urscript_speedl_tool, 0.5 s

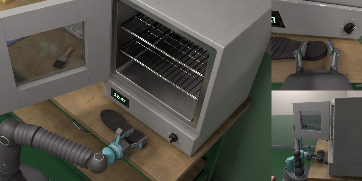R 90 1340 1026, 67 18 72, 74 -14 -65, 63. Camera 2202, 4 72 69, 100 -6 0

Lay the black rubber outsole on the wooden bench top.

speedl(in_tool([-0.013, -0.002, 0.002, -0.02, 0.00, -0.01]), a=5)
rq_move(97)
